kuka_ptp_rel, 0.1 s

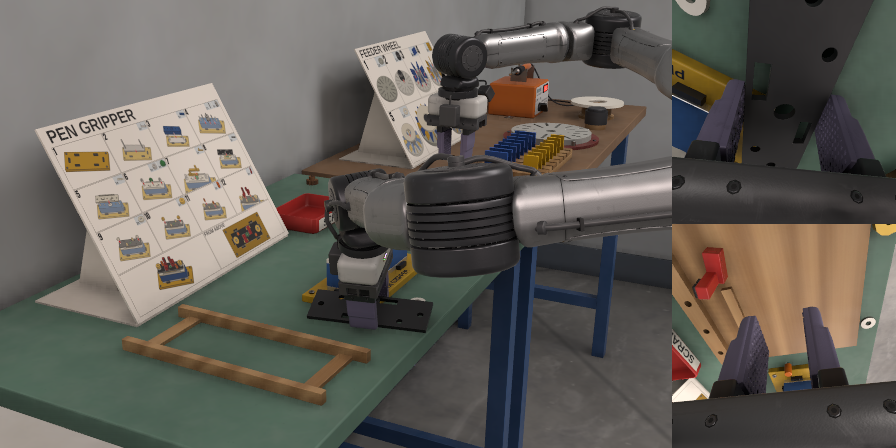R joints 110 76 -111 115 94 -87 -33, 429 -415 138, 0 0 -100, -95 32 0, 30. L joints 86 23 -102 92 94 -64 61, 526 19 22, -3 -26 -97, 11 96 -26, 56. Torso joints 286. Base. Camera 379 1118 518, 16 -93 -32, -99 -17 0

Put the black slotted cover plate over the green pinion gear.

R: PTP_REL {A1 -0.01, A2 -0.06, A3 0.00, A4 -0.04, A5 0.01, A6 0.04, A7 0.01}
L: PTP_REL {A1 0.62, A2 0.16, A3 0.44, A4 0.32, A5 0.49, A6 -0.66, A7 0.11}
L: GRIP(48.7)
